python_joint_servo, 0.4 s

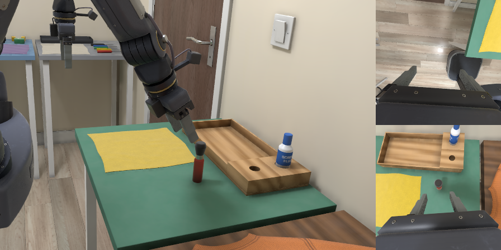R joints -28 29 -19 118 -53 12 48, 494 -127 138, 49 9 -87, 18 -98 0, 57. L joints 31 1 -3 115 -21 54 -23, 300 419 180, 0 0 -100, 0 -100 0, 110. Torso joints 500. Base. Camera 174 -847 455, 39 85 -36, 92 -38 8
right.servo_j([-0.490, 0.510, -0.331, 2.066, -0.928, 0.209, 0.846])
right.gripper.move(0.057)
left.servo_j([0.536, 0.021, -0.049, 2.010, -0.359, 0.945, -0.397])
left.gripper.move(0.110)
torso.move(0.500)
base.move(0.000, 0.000, 0.000)

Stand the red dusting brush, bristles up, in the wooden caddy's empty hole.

right.servo_j([-0.495, 0.576, -0.362, 2.039, -0.941, 0.163, 0.869])
left.servo_j([0.536, 0.022, -0.049, 2.009, -0.359, 0.945, -0.397])
